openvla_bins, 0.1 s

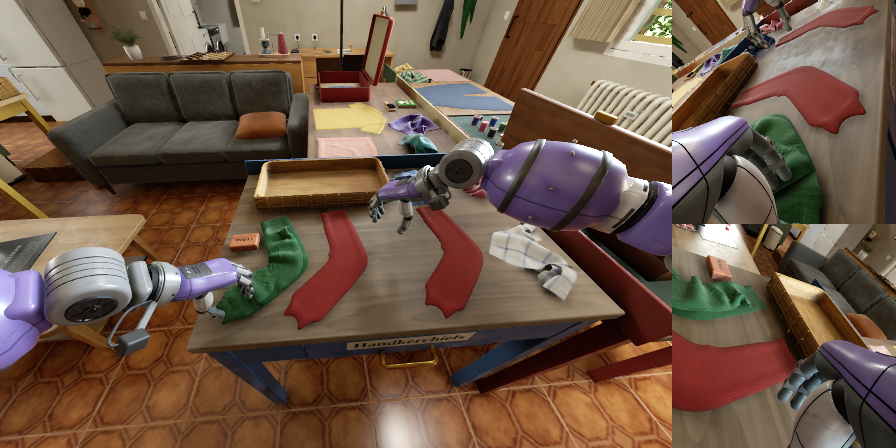R 128 -3 553, 0 71 71, -77 -45 45, 53, tips 15 13 124, 21 80 125, 4 81 125, -13 80 122. L -207 159 453, 2 69 72, -68 54 -50, 43, tips 15 -18 124, 21 -76 125, 4 -76 125, -12 -77 121. Base. Head -5 45. Camera 1266, 0 -71 -71

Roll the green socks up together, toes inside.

128 128 128 128 128 128 139 128 128 128 128 128 128 128 128 128 128 128 128 128 130 129 129 128 127 114 128 128 128 128 128 128 128 128 128 128 128 128 128 128 128 128 128
